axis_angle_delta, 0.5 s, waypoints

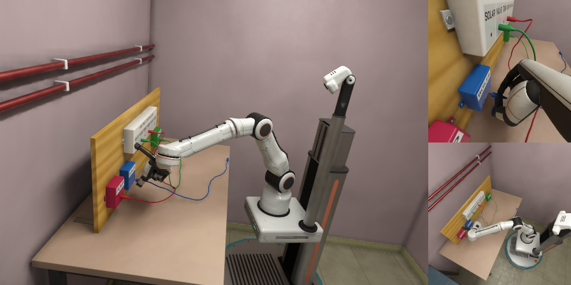R 732 75 91, 49 -13 -86, -26 -97 -1, 0, tips 25 51 155, 26 79 157, 9 64 89, -15 61 79, -31 59 72. Base. Camera 655 1225 757, -18 -91 -37, -98 15 12

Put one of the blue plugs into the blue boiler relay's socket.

position: 1.3 -0.3 0.1; rotation: 0.37 0.74 0.56 0.9; thumb: 0.1 0.5 -0.2; index: 0.1 -0.4 -0.2; middle: 0.0 -0.1 0.1; ring: 0.0 0.0 0.0; little: 0.1 0.0 0.0
base: 0.0 0.0 0.0
